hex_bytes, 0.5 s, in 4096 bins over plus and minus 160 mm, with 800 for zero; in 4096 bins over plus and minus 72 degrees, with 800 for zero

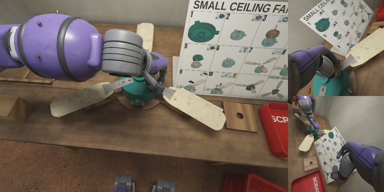R 440 146 163, 1 100 0, -60 0 80, 16, tips 17 25 106, 17 69 108, 6 44 74, -10 40 66. L 35 376 256, -1 100 0, -60 0 -80, 18, tips 16 -31 124, 24 -64 126, 6 -64 125, -10 -40 63. Base. Head 6 61. Camera 469, 0 88 48, 100 0 0

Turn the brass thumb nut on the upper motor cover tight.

800800800800800800D528008008008008008008008008008008008007F38017FC8067FCD3CF847F97F17FC7FB8297F180381F7FA8007F97C6800800800800800
